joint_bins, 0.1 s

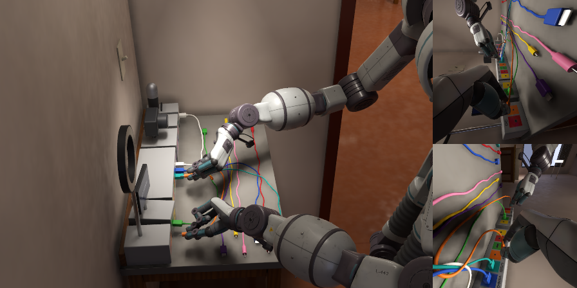R joints 29 24 -38 93 68 -34 -105, 707 29 73, 81 25 -53, -23 97 10, 0, tips 18 45 153, 24 72 155, 9 55 82. L joints 16 53 -37 107 6 -15 -20, 647 278 70, 81 21 -54, -31 94 -11, 0, tips 19 -40 154, 25 -65 155, 9 -54 83. Torso joints 563. Base. Camera 327 1274 1084, 19 -80 -57, -98 -21 -4

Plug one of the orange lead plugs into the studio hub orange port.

127 128 127 124 137 134 116 0 128 129 128 128 128 128 128 128 128 125 124 131 125 122 132 125 0 128 128 128 129 128 127 128 128 128 128 128 128 128
